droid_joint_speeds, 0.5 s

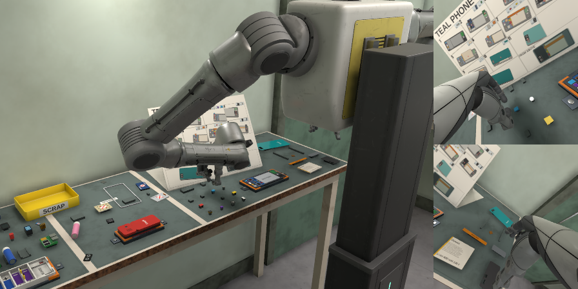R joints -6 95 -57 123 -20 -30 111, 370 -467 131, 0 0 -100, 100 -3 0, 104, tips 9 -10 133, 25 112 135, 7 113 135, -11 113 131. L joints 38 35 -93 115 -3 -82 102, 451 60 45, 0 0 -100, -100 3 0, 4, tips 17 -36 122, 18 -66 124, 7 -47 80, -11 -44 71. Torso joints 899. Base. Camera -518 901 697, 69 -62 -37, -66 -75 2

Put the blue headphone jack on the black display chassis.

[0.00, 0.00, 0.00, 0.00, 0.00, 0.00, 0.00, 0.00, 0.000, 0.000, 0.000, 0.000, 0.000, 0.000, 0.000, 0.000, 0.000, 0.000, 0.000, 0.000, -0.04, -0.10, -0.03, -0.19, -0.04, 0.04, 0.08, 0.96, 0.000, 0.000, 0.000, 0.000, 0.000, 0.000, 0.000, 0.000, 0.000, 0.000, 0.000, 0.000, 0.001, 0.000, 0.000, 0.000]
